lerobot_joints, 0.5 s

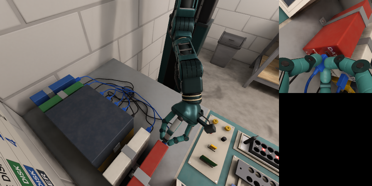R joints -31 10 84 15 -55 80, 544 225 99, 74 -10 -66, 21 -90 38, 9, tips 0 -16 151, 6 3 148, -14 8 152. Torso joints 790. Base. Camera 740 236 542, -53 -36 -77, -59 81 3
{"j1.pos": -31.1, "j2.pos": 10.3, "j3.pos": 83.6, "j4.pos": 14.5, "j5.pos": -54.8, "j6.pos": 79.9, "grip.pos": 6, "thumb_x.pos": 0.0, "thumb_y.pos": -15.7, "thumb_z.pos": 151.4, "index_x.pos": 5.8, "index_y.pos": 3.3, "index_z.pos": 147.6, "middle_x.pos": -14.1, "middle_y.pos": 8.1, "middle_z.pos": 152.3, "t1.pos": 790.2, "forward.pos": 0.0, "left.pos": 0.0, "turn_left.pos": 0.0}

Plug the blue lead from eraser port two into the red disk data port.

{"j1.pos": -28.8, "j2.pos": 11.1, "j3.pos": 82.1, "j4.pos": 19.1, "j5.pos": -55.6, "j6.pos": 72.4, "grip.pos": 0, "thumb_x.pos": 0.0, "thumb_y.pos": 1.5, "thumb_z.pos": 142.4, "index_x.pos": -5.6, "index_y.pos": -3.5, "index_z.pos": 140.4, "middle_x.pos": 7.1, "middle_y.pos": -6.5, "middle_z.pos": 138.1, "t1.pos": 790.2, "forward.pos": 0.1, "left.pos": 0.0, "turn_left.pos": 0.0}
